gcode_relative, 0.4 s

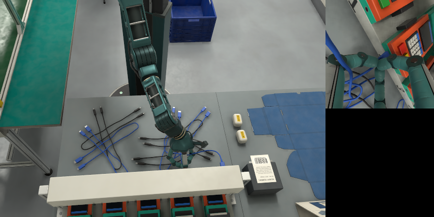R 511 421 53, 55 31 -78, 77 -56 32, 1, tips 0 -12 137, 3 1 135, -10 6 136. Base. Camera 887 429 1086, -50 -15 -85, -35 94 4

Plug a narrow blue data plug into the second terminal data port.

G91 G1 X-4.2 Y-1.2 Z-1.5 A0.0 B0.0 C0.0 S0.0
M100 (thumb) 0.0 -2.2 2.0
M100 (index) 2.7 1.8 2.8
M100 (middle) -1.8 1.9 2.4
